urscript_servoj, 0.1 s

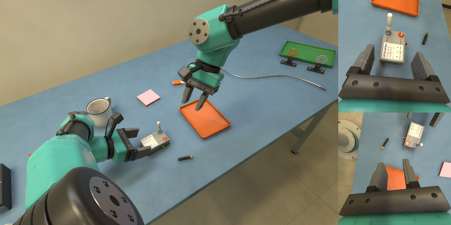R joints -18 41 85 9 54 80, 657 -39 198, -3 46 -89, 92 36 15, 34. L joints 3 59 65 46 71 62, 729 124 61, -6 -89 -45, -100 7 -1, 78. Camera 343 240 599, 58 -36 -73, -58 -81 -6
servoj([-0.3202, 0.7097, 1.4819, 0.1598, 0.9450, 1.3991]) # right
rq_move(163) # right
servoj([0.0574, 1.0341, 1.1332, 0.7980, 1.2331, 1.0751]) # left
rq_move(43) # left

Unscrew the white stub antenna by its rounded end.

servoj([-0.3584, 0.7979, 1.3879, 0.0310, 0.9885, 1.4413]) # right
servoj([0.0474, 1.0603, 1.1372, 0.8098, 1.2047, 1.0582]) # left
